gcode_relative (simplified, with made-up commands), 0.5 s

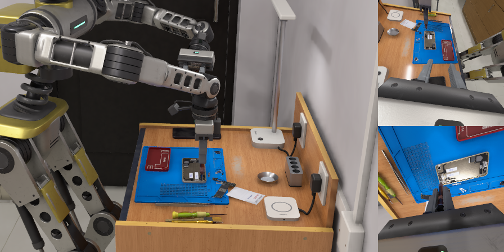R 489 -69 81, 0 0 -100, -23 97 0, 11. L 380 235 184, 0 -80 -60, -100 0 0, 40. Base. Camera 797 -1607 825, -20 90 -38, 97 23 3

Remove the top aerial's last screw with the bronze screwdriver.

T1 G91 G1 X-0.5 Y-0.4 Z7.6 A0.0 B0.0 C-6.7 S0.0
